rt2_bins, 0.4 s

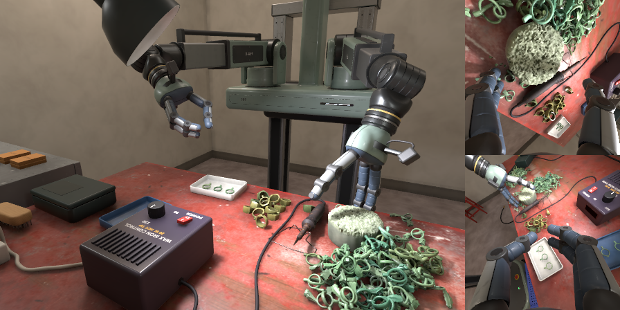R 667 -33 920, 16 79 -60, 90 -36 -24, 16, tips 0 -17 145, 12 16 147, -12 16 147. L 655 270 802, 43 -25 -87, 74 -44 50, 126, tips 0 75 145, 12 -74 147, -12 -73 147. Camera 1156 339 1048, -82 -49 -31, -51 86 -2

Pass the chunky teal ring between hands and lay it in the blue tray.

0 128 128 128 128 128 128 223 128 128 128 128 128 128 128 128 128 127 134 129 128 128 128 0 128 128 128 128 128 128 128 128 129
